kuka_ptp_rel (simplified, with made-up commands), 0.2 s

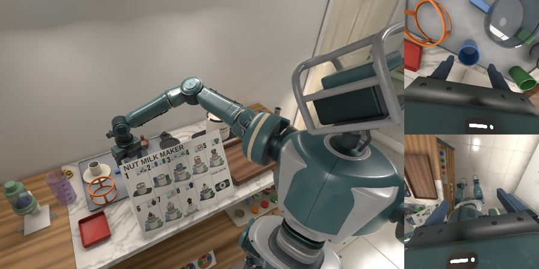R joints 160 24 -116 85 -30 106 -126, 332 -115 1419, 0 0 -100, 0 -100 0, 110. L joints 149 79 56 74 73 70 -67, -180 681 993, 1 0 -100, 100 -6 1, 78. Torso joints 484. Base. Camera -530 -31 1734, 59 52 -62, 66 -75 0

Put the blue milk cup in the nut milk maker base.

L: PTP_REL {A1 0.17, A2 2.38, A3 -1.17, A4 -2.22, A5 1.52, A6 0.62, A7 0.09}
